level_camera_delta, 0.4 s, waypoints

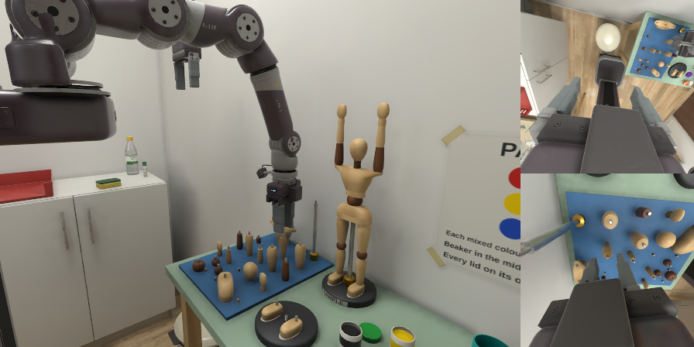R 62 295 709, 0 100 -1, -62 -1 -79, 35. L -228 -90 911, 0 100 0, 61 0 -79, 94. Base. Camera 400, 0 21 98, 100 0 0

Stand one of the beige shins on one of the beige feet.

R500548498501500500500 L500500500 B500500500
